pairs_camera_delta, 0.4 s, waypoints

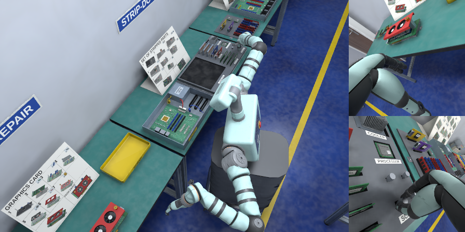R 495 -518 2166, 6 59 80, 1 -81 59, 2, tips 13 29 104, 13 50 106, 5 38 53. L 13 465 1396, 6 59 80, 96 -27 12, 81, tips 13 10 103, 18 -89 104, 3 -90 105. Base. Camera 1511, -6 -59 -80

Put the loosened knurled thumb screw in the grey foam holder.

R: position x=+0 y=+3 z=+4 grip=-1 thumb thumb_x=+1 thumb_y=+10 thumb_z=-3 index index_x=+1 index_y=-11 index_z=-4 middle middle_x=+0 middle_y=+0 middle_z=+0 | L: position x=+0 y=+0 z=+0 rotation rx=-0.1 ry=+0.3 rz=+0.6 | base forward=+0 left=+0 turn_left=+0.0
